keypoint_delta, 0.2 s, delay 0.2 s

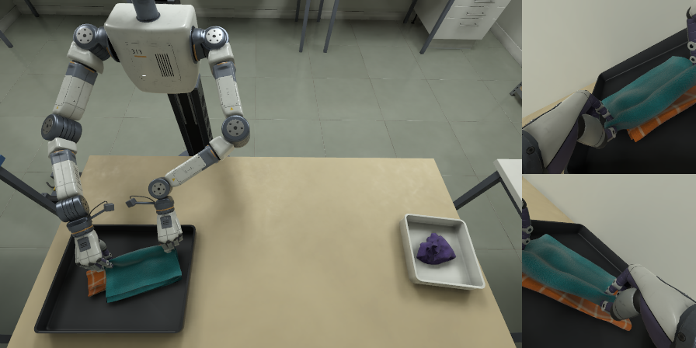R -501 936 232, 17 97 -18, 30 -23 -93, 0, tips 16 35 125, 17 55 127, 7 44 71, -10 40 63, -21 39 57. L -313 948 294, -2 96 -27, -30 25 92, 1, tips 14 -36 123, 16 -58 124, 6 -45 63, -10 -43 56, -22 -42 51. Base. Camera 992, 1 84 54, 100 -2 0

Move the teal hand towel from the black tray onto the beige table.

R498495503505498491505496491t500519493i503478491m500500495r500500496l500501496 L501494501502498490499499499t502486495i502513496m500500501r500500500l501501501 B500500500
